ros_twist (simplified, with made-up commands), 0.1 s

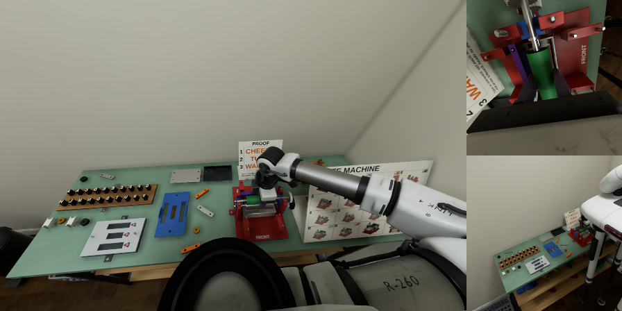R 526 -138 103, 0 -1 -100, -100 0 0, 34. Base. Camera 250 -6 656, 68 -5 -73, -8 -100 0

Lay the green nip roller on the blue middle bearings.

twist: {linear: {x: 0.000, y: 0.001, z: -0.005}, angular: {x: -0.04, y: 0.01, z: 0.00}}
gripper: {position: 0.025}
cmd_vel: {linear: {x: 0.000, y: 0.000}, angular: {z: 0.00}}
